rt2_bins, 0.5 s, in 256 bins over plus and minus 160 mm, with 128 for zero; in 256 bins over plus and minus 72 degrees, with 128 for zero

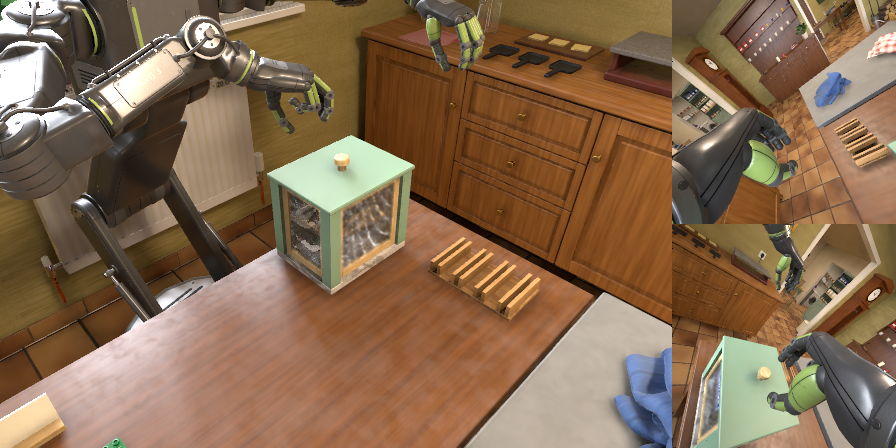R 429 -1 317, 20 24 -95, 63 71 31, 48, tips 15 15 125, 24 78 125, 7 78 125, -10 40 66, -22 39 60. L 582 284 362, 34 -6 -94, -93 16 -34, 24, tips 16 -27 124, 21 -66 125, 4 -66 125, -13 -67 122, -28 -69 109. Base. Camera 947 -663 720, -45 66 -60, 83 56 -1

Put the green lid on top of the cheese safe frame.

1 128 128 128 128 128 128 129 128 128 128 128 128 128 128 128 128 128 128 128 128 128 128 128 128 128 128 128 128 190 128 128 128 128 128 128 128 128 128 128 128 128 128 128 128 128 128 128
